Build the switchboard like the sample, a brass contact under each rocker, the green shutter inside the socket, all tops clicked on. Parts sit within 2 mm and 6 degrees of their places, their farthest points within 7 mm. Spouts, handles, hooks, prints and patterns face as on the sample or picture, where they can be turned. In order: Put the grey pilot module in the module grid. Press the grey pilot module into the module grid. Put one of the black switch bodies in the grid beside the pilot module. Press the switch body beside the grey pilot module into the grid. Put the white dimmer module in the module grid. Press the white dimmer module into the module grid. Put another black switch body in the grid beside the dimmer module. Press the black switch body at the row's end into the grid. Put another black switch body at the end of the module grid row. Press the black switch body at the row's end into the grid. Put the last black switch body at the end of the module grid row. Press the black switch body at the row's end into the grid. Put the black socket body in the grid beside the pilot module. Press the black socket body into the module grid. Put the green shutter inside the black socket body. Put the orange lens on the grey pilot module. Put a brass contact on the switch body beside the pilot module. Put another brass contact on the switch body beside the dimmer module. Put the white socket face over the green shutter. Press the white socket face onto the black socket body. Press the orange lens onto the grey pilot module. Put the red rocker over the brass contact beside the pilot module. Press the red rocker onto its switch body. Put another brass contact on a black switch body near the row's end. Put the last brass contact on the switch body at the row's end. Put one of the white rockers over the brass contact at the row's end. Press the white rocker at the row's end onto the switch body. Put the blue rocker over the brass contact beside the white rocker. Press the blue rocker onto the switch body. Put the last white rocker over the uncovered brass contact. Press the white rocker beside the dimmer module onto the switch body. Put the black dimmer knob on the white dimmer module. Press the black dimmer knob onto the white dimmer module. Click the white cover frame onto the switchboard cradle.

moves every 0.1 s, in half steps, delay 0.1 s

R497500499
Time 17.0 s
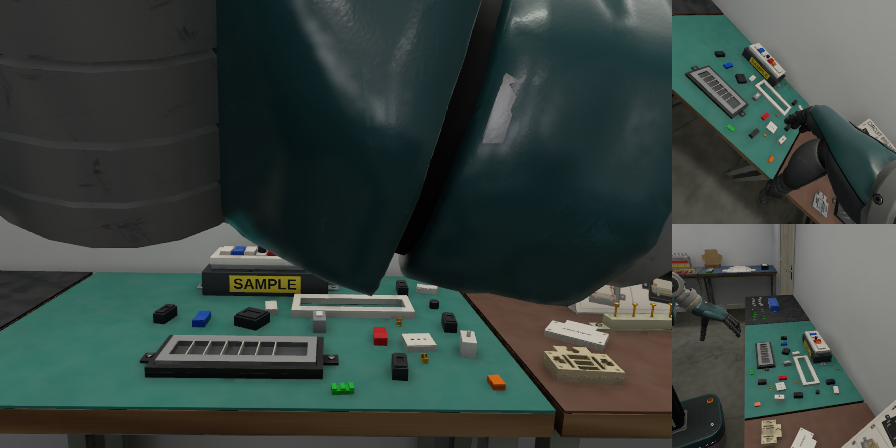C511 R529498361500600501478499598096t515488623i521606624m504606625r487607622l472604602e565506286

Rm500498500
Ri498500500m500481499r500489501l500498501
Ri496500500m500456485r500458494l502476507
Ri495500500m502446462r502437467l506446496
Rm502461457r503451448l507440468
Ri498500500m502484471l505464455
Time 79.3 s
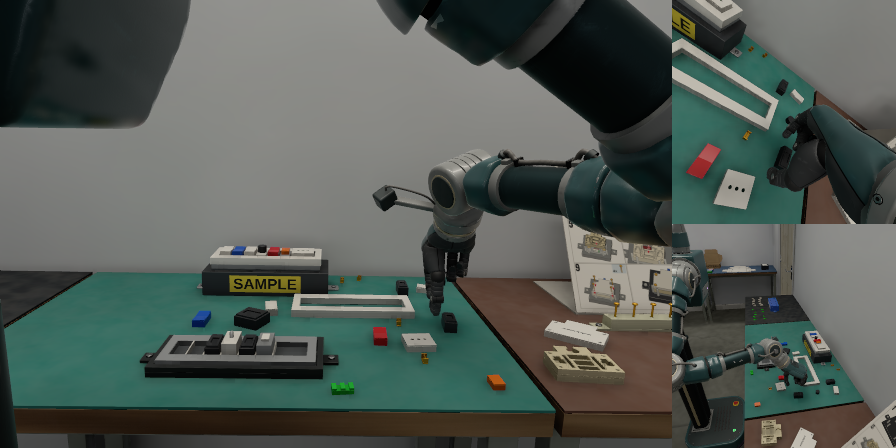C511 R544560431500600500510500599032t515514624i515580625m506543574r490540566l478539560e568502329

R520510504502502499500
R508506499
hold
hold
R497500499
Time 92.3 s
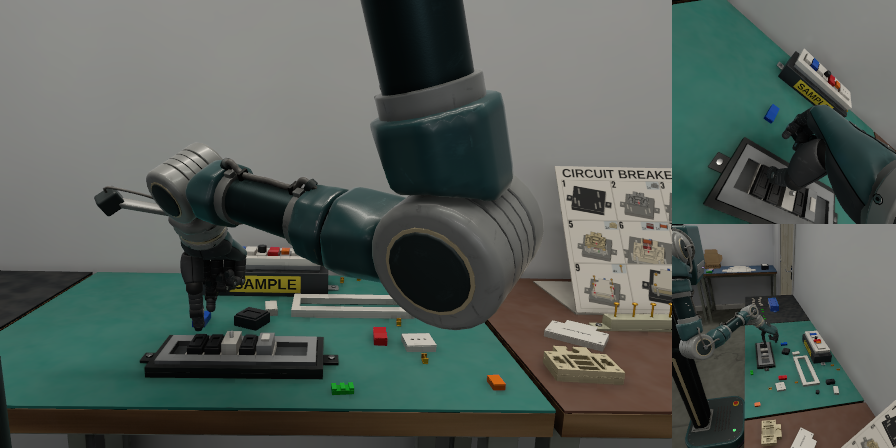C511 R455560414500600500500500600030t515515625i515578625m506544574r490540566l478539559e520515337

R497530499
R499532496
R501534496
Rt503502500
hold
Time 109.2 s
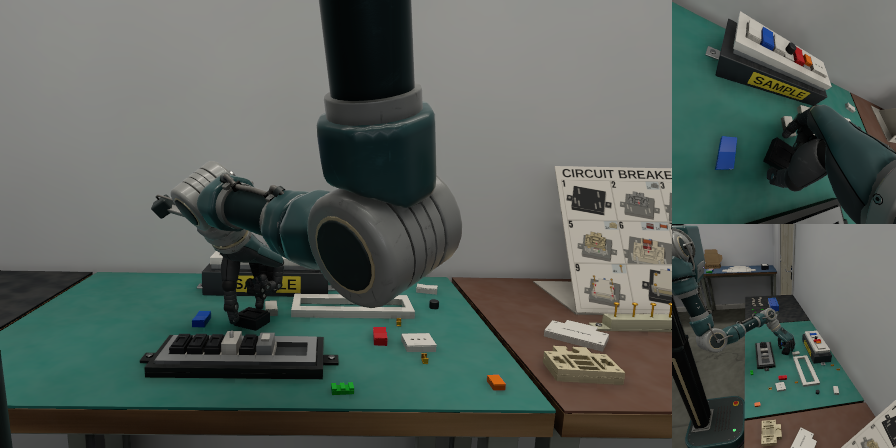C511 R466567434500600500545500589033t515514625i515580625m506543574r490540566l479539560e508515347

R497514499
hold
hold
R497496497
R497488497t500503500i500497500
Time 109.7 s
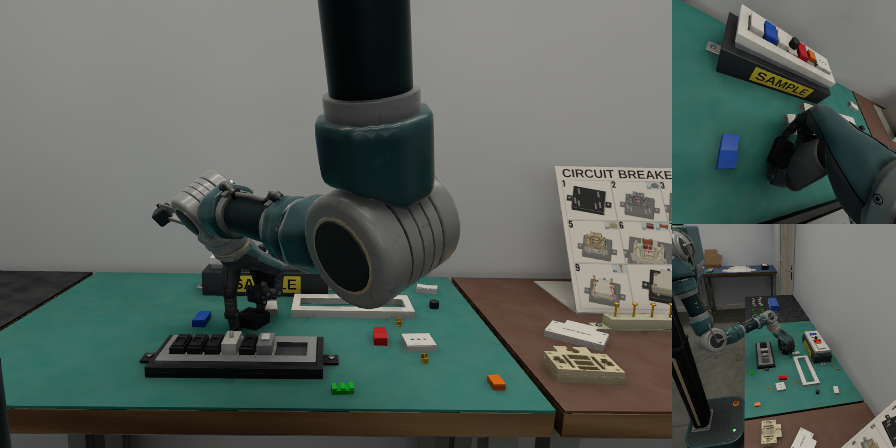C511 R466569434500600500545500589032t515514625i515580625m506543574r490540566l479539560e508515347

R499488498t500505500i500495500
Rt500505500i500495500
Rt500505500i500495500
Rt500504500i500495500
Rt500504500i500495500
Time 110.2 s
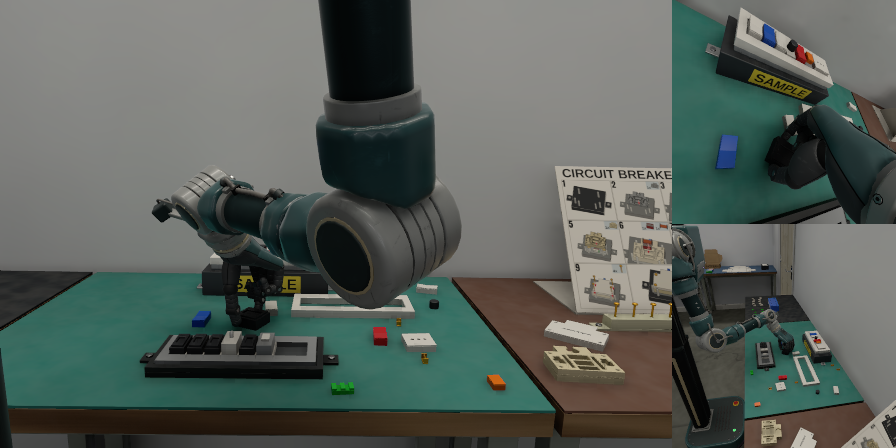C511 R466567434500600500545500589024t515520625i515573625m506543574r490540566l479539560e508515347

Rt500501500i500499500
Rt500507499i501493499m500500499r500501499l500501499
Rt501514497i502487497m500500497r500500497l501500497
Rt501517496i502483496m500500497l501500497
Rm500500497r500500497l501500497
Rt501518496i502482496m500500497r500500497l500500497
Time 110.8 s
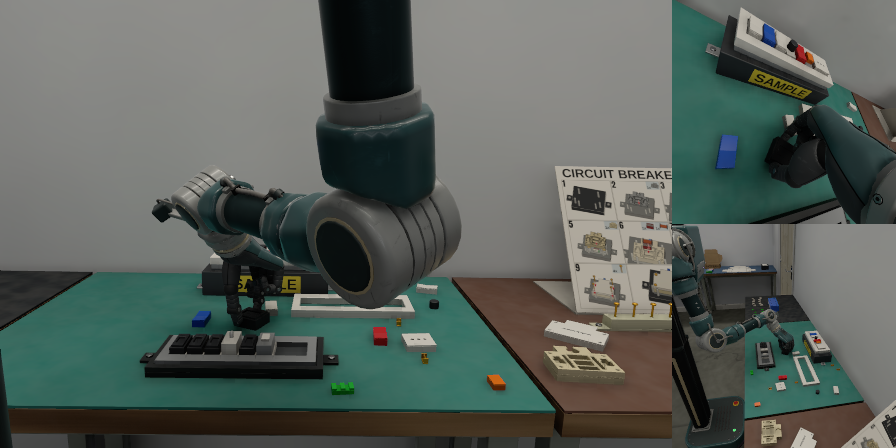C511 R466567434500600500545500589020t515522624i515571625m506543571r490540563l479539557e508515347

Rm500500497r500500497
Rm500500497r500500497l500500498
Rm500500497r500500497l500501498
hold
R500488494500498500500t502518496m500500497r500501498l500501498
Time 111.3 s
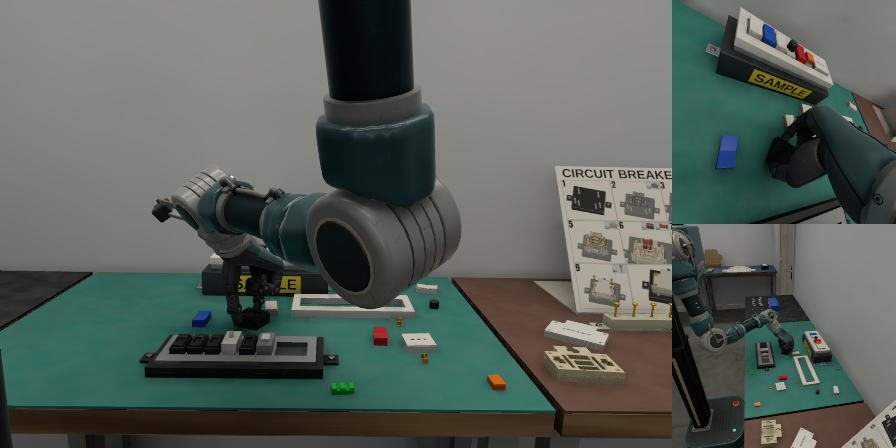C511 R466567434500600500545500589020t515522624i515571625m506543566r491540559l479540553e508515347

R506478485500494500500
R515470470502488499500
R524468452500480500500m500501499r499501499l500501499
R535464434500476500500e582486456
R544464422500474500500
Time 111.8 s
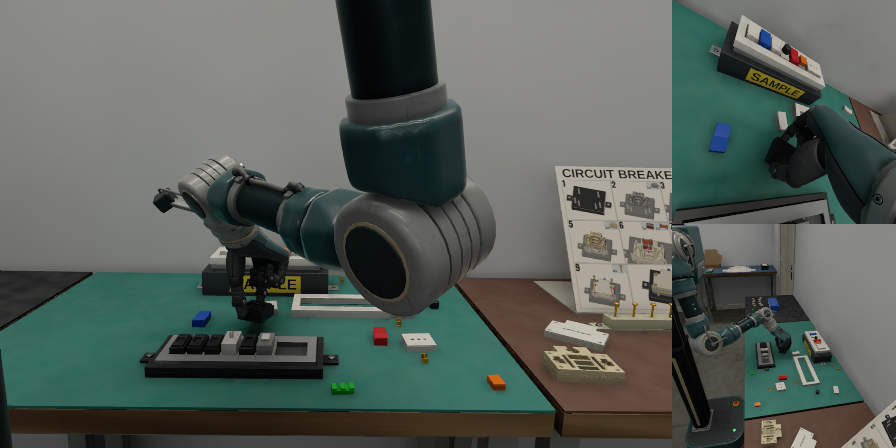C511 R470561426500600500535500594020t515522624i515571625m506544563r490541557l478541551e521514339

R545474415500472500500m500501500r500502499l500501500
R544486418498472501500
R536502431498472501500
R529514448499472498500
R518518465499478498500
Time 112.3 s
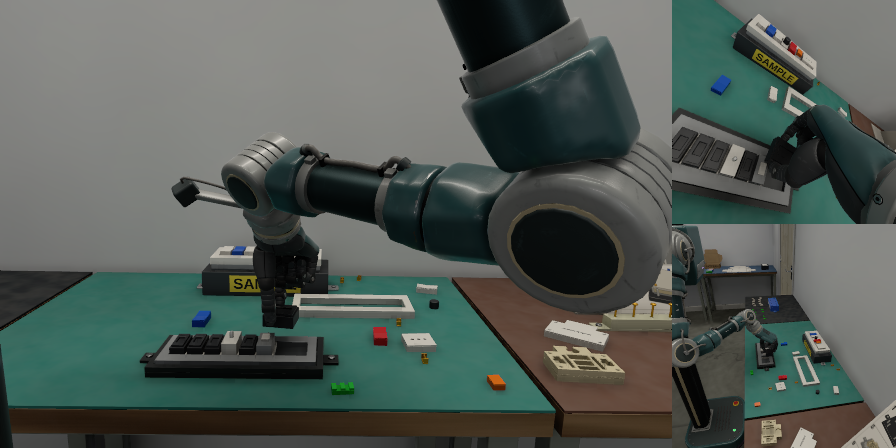C511 R482557406500600500510500600021t515522624i515571625m506545563r490543556l478542551e543504325

R508516478500486500500
R501510491
hold
hold
hold
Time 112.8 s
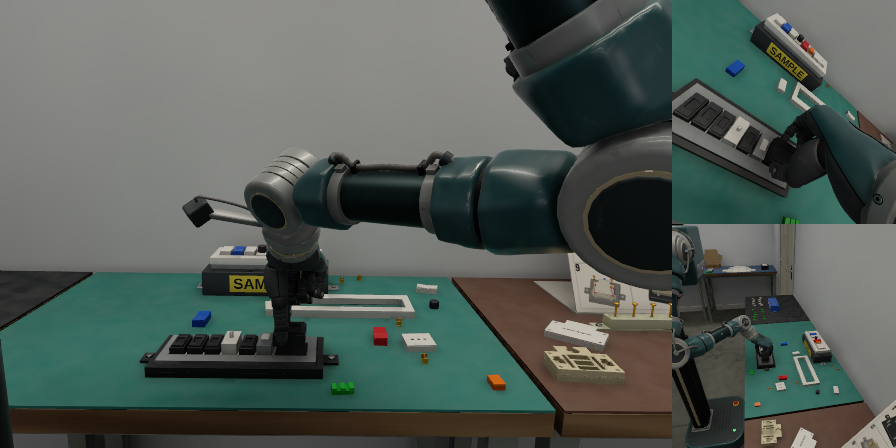C511 R484560403500600500501500600021t515522624i515571625m506545563r490543556l478542551e546502323

hold
hold
R498500501
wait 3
R499504498
R500510500
R500512500
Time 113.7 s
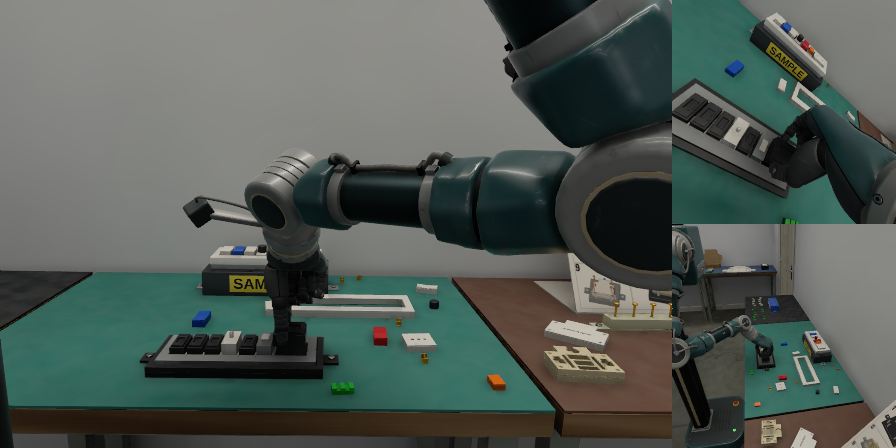C511 R484560403500600500501500600021t515522624i515571625m506545563r490543556l478542551e546502323

R499508498
hold
R497502499
R497500499
hold
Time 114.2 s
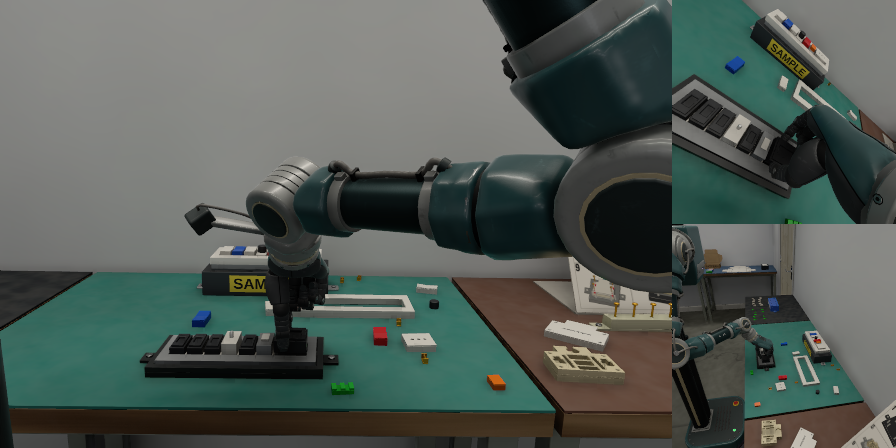C511 R484562403500600500501500600021t515522624i515571625m506545563r490543556l478542551e546503323

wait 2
R499502498
R499504498
R499506498
R497508499
R497508499
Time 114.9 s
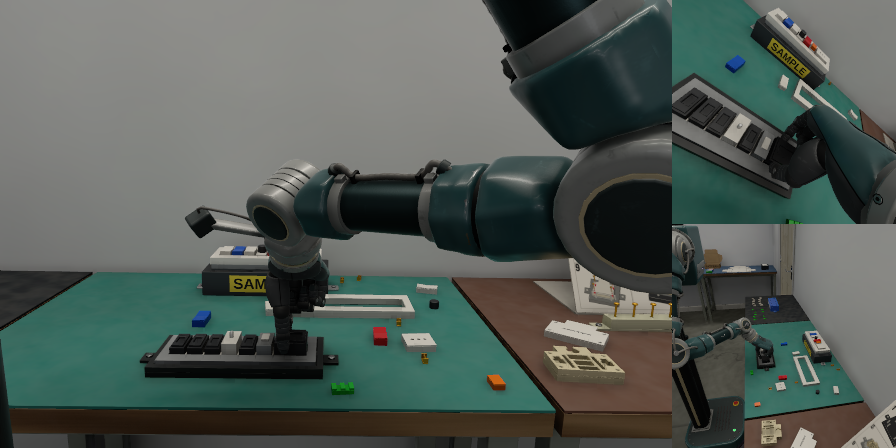C511 R485563403500600500501500600021t515522624i515571625m506545563r490543556l478542551e545503323

R499510498
Re505496503
hold
hold
R497504499t501513497i501487497
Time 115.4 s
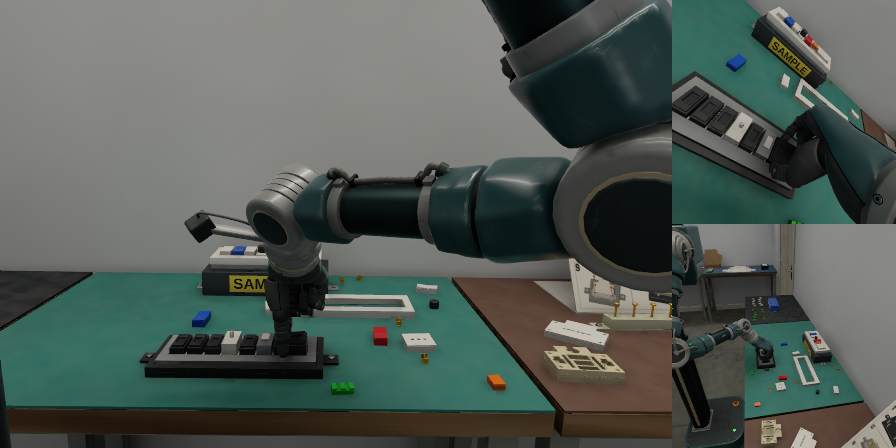C511 R484564403500600500501500600021t515522624i515571625m506545563r490543556l478542551e546502323

R497500499t500505499i500495499
Rt500499500i500501500
R499498498t500499500
R499492498t500499500i500502500
R497484499t500498500i500502500
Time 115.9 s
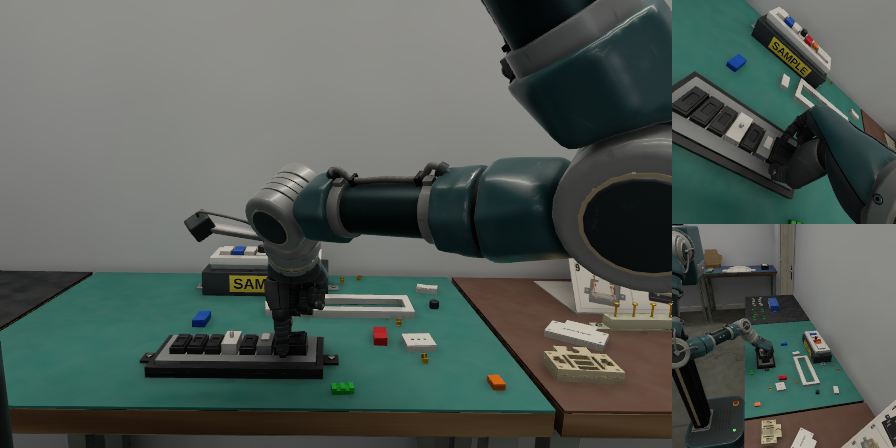C511 R484563403500600500501500600024t515519624i515573625m506545563r490543556l478542551e546502323

R497474499t500495500i500506500m500499502r500499501l500499501
R499470503i500505500m500499505r500499502l500500503
R502480518t500497500m500498507r500498506l500499504
R507492534500498500500m500499507r500499504l501498506
R506502525m500500506
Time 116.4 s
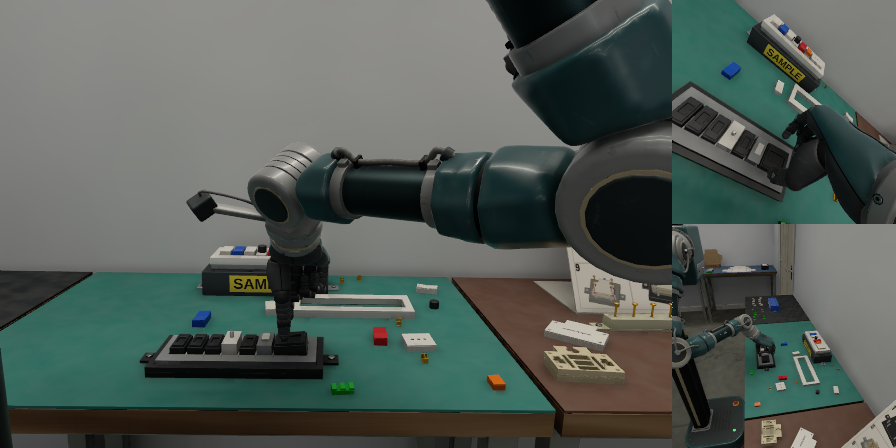C511 R485558407500600500500500600031t515515624i515579625m506543570r490541561l478540556e547502326

R505506509500498500500r500498503l500500502
R502514499t500501500r500498503l500500502
R501522496m500500501r500499503
R499530496
R497530499r500501501l501499501
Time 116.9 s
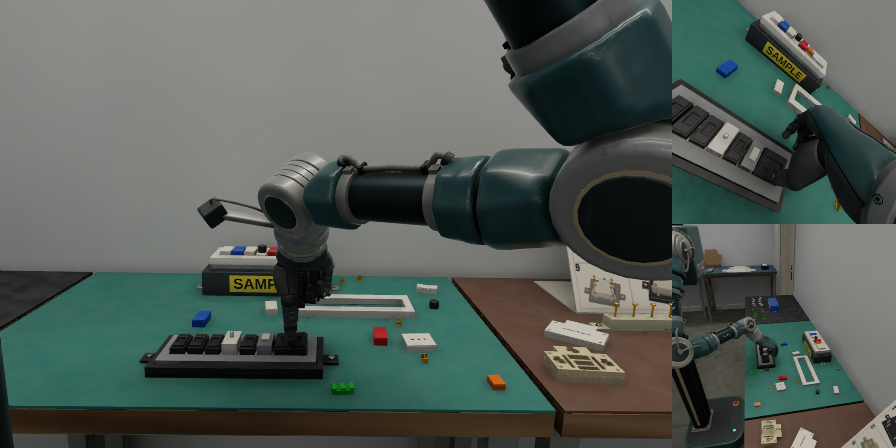C511 R486561408500600500499500600032t513513624i515579625m506543574r490539565l478540559e547502327

R499518496t502502500r500501501
R501504497t503503500r500501501
R500490506t503503501e508494504
R499480515t503503501
R496484527t501501500
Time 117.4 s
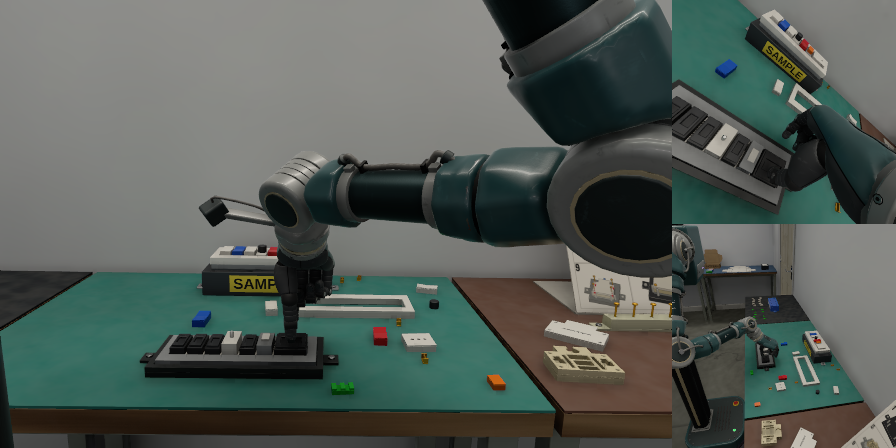C511 R486560410500600499499501600029t516516625i515579625m506543574r490540566l479539560e547501329

R496496533t499499500
R497510522
R498522507t499499500
R499530498
R501534496
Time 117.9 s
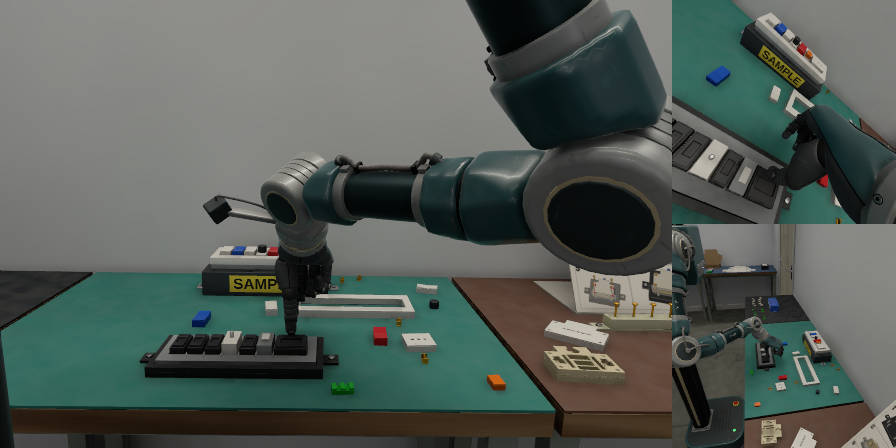C511 R486561415500600500499500600031t515515624i515579625m506543574r490540566l479539560e545503332

R500534494
R502534493
hold
Rt502500501
hold
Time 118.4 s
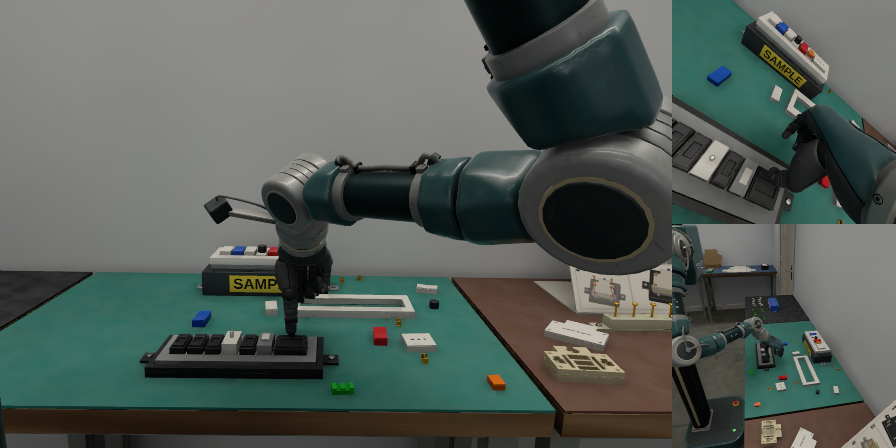C511 R486562415499600498499502600031t514515624i515579625m506543574r490540566l479539560e545503333

R502526493
R502518493t502501502
R502506493t502500502
R500496494
R499490496
R499488496
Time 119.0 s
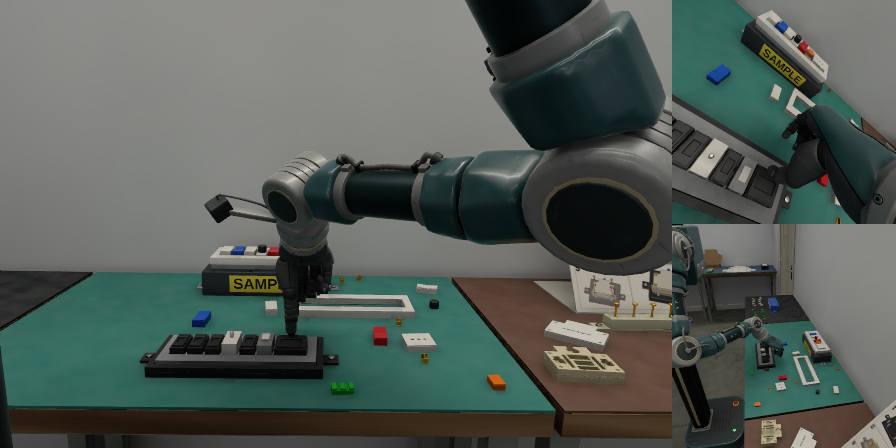C511 R486561415500600499499501600030t516516625i515579625m506543574r490540566l479539560e545503332

R499492496t499500499
Rt499500499
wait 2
Rt499499500i500501500
Rt500493501i500508501
Rt500484501i500516501
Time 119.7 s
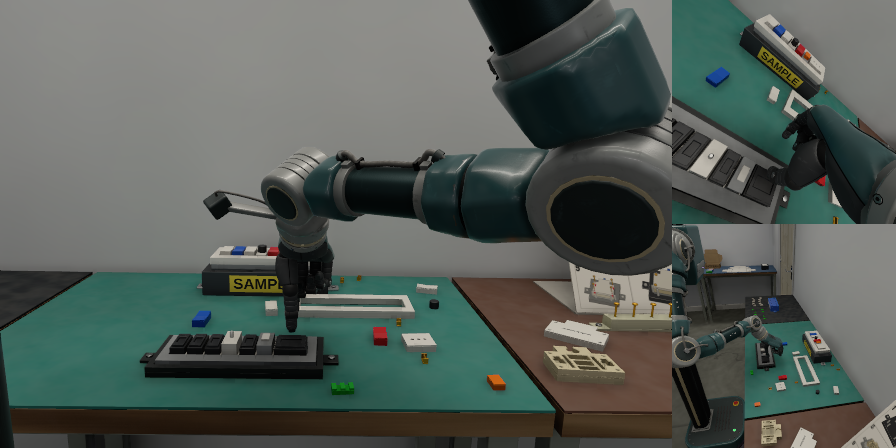C511 R486560415500600500499500600031t515515625i515579626m506543574r490540566l479539560e545502331

Rt500478499i500522498
Rt500480497i501517497
Ri501510498
hold
hold
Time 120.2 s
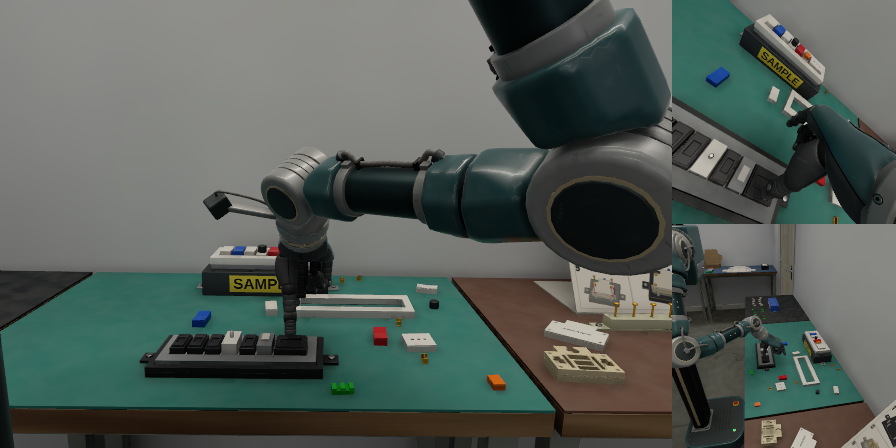C511 R486560414500600500499500600070t515489623i515605624m506543574r490540566l479539560e545502331

hold
R501492496t500511502i500495502
R501488491t500516501i499490501
R506486481500498500500t500515498i500489501
R514488472t500511492i500488496
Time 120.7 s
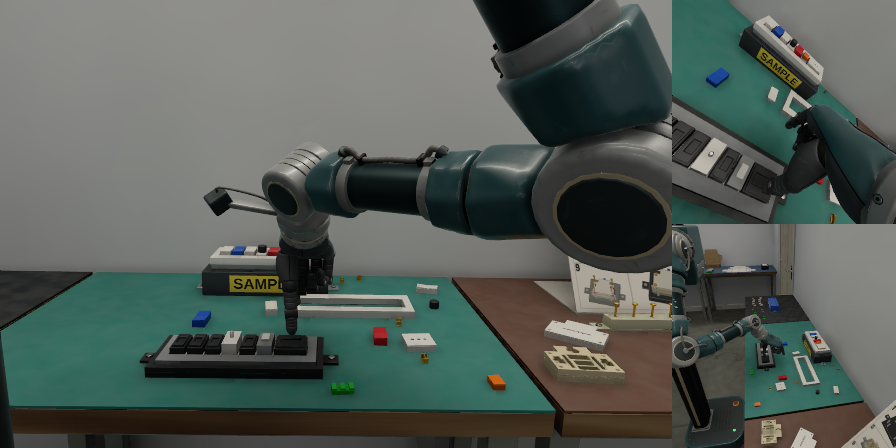C511 R487558413500600500499500600051t515503624i515595625m506543574r490540566l479539560e547501330

R521494461500498500500t501512484i500488489
R524500452500496500500t501510486i501487483e539468470
R525502447t501510490i501489487e542464467
R527502449500496500500t501511496i501490493
R527506449t500506499i501490499
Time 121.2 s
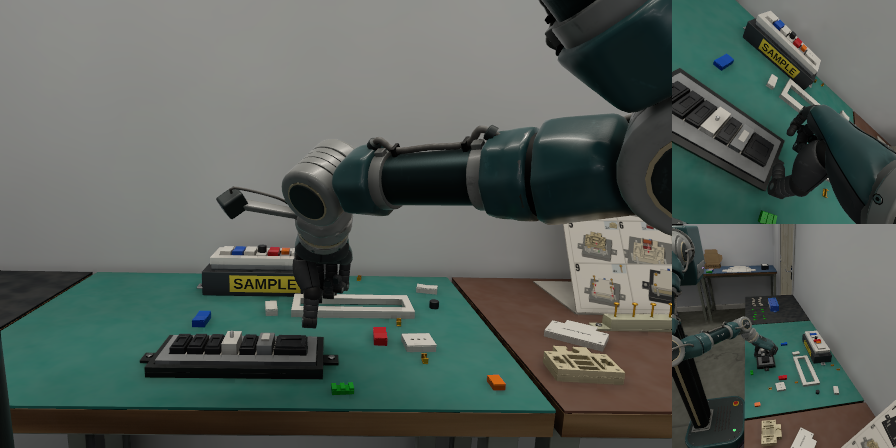C511 R494557401500600500496500600023t517520607i516574608m506543574r490540566l479539560e556493322

R525510449500498500500i501495500
R523518450500496500500i501496500
R523524454
R523528456500498500500t501502500i500498500
R520528459500498500500t501503500i499500500
